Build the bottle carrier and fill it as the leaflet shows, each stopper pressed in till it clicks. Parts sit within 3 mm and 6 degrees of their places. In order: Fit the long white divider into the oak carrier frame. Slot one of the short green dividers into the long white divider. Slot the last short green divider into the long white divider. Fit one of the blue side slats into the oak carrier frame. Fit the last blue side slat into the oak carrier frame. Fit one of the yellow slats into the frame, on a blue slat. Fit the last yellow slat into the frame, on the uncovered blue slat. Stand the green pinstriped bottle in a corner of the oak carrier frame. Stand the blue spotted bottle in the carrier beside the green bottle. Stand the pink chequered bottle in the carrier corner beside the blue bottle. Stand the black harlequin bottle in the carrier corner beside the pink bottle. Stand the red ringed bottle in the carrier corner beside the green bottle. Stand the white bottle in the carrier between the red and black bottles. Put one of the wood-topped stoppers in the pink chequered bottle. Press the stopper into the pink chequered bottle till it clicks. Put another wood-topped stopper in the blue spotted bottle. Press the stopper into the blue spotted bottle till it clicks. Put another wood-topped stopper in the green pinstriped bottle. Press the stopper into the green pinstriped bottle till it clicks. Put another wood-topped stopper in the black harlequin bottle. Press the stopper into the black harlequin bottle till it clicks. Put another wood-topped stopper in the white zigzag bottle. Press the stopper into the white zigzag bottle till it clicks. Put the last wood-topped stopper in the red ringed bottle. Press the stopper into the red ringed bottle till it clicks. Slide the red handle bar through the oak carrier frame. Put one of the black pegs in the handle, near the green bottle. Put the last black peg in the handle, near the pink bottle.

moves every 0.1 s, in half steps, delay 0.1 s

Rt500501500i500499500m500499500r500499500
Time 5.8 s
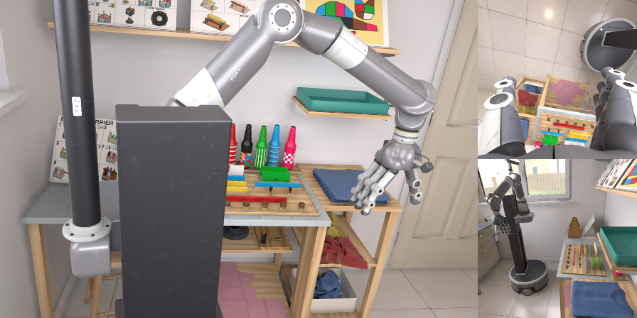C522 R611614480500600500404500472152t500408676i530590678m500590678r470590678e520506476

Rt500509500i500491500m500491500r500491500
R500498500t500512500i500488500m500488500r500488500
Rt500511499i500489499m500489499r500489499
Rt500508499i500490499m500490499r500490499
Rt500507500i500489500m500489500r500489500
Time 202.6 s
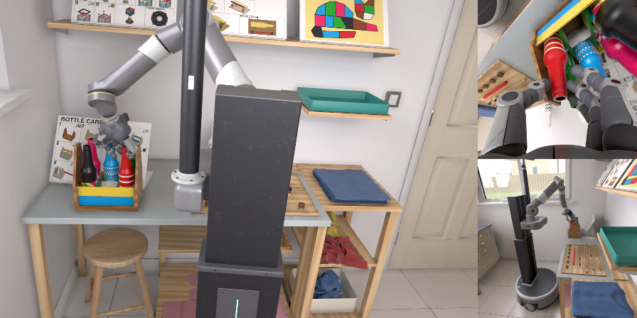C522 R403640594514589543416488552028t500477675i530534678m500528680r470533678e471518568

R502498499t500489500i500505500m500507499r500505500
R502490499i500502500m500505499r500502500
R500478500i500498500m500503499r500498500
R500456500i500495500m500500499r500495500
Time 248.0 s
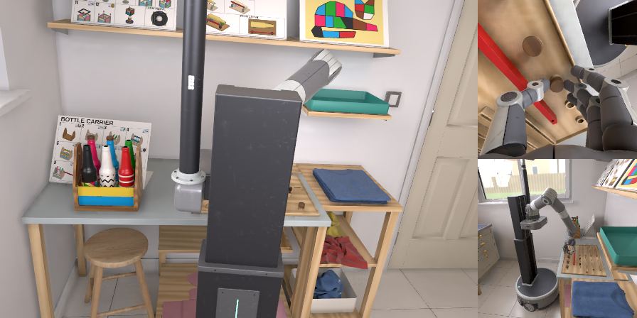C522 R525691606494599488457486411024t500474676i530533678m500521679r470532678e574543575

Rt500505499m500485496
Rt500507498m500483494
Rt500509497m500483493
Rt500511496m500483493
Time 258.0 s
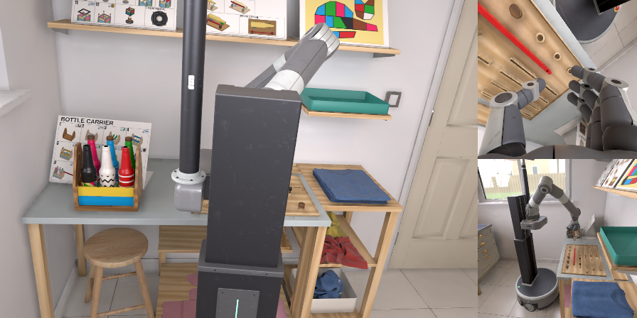C522 R507657611489599489435485426044t500465676i530533678m500533678r470533678e566523567

R594544491502514499500
R593546490502514499500
R592550488500514500500
R588554491500516500500e540530480
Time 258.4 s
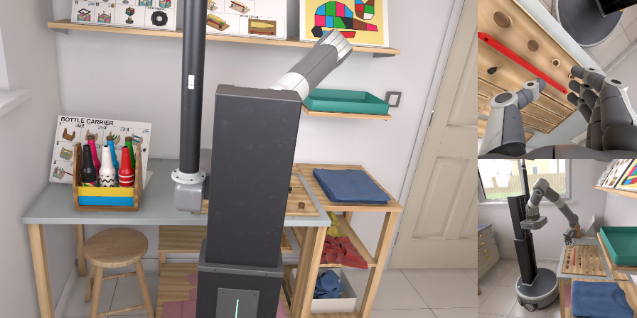C522 R528667609488599491427485433044t500465676i530533678m500533678r470533678e576526561

R582556493500516497500e536536485
R562558493500512497500
R539554495502510499500
R519534498
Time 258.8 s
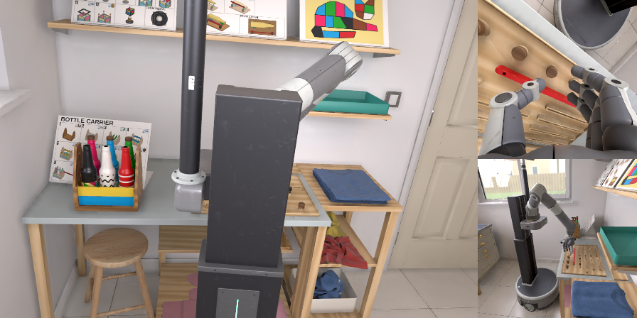C522 R544680607487599492421485441044t500465676i530533678m500533678r470533678e584535558

R504512499
R500502500
hold
hold
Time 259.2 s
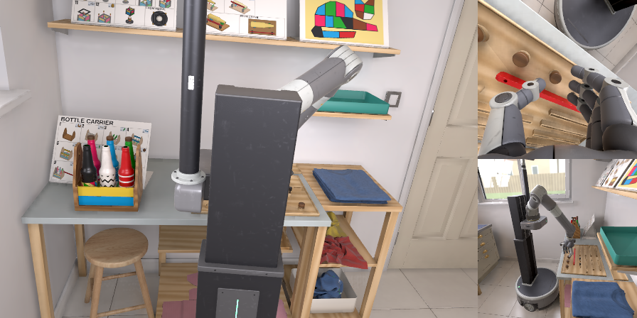C522 R545683607488599492420486442044t500465676i530533678m500533678r470533678e585537559

hold
R500514500499502498500
R500530500
R499536498500502497500
R499530498
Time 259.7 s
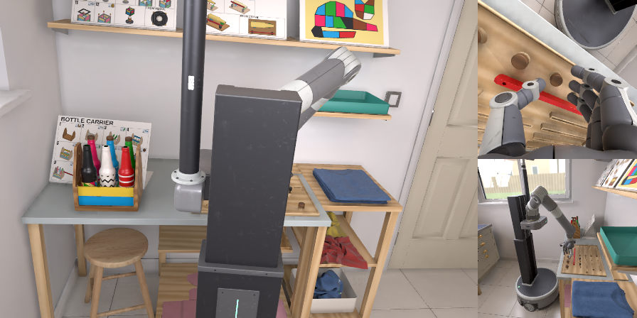C522 R546686607488599492419486443044t500465676i530533678m500533678r470533678e585540561

R499516498500500500500
R500506500
hold
hold
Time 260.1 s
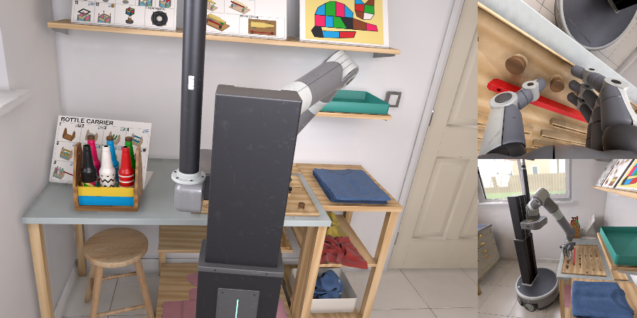C522 R546691607489599492418486444044t500465676i530533678m500533678r470533678e585542564

Rt500510500m500490500
Rm500490501
Rm500490501
Rm500489499
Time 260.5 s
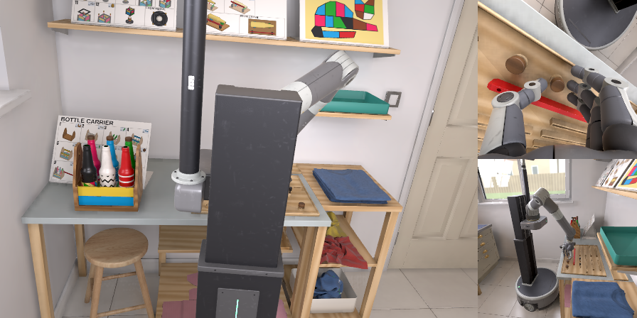C522 R545691607489599492418486444032t500471676i530533678m500526679r470533678e585542564

Rm500491499
Rt500502500m500488498
Rt500503500m500487497
Rt500505500m500485496
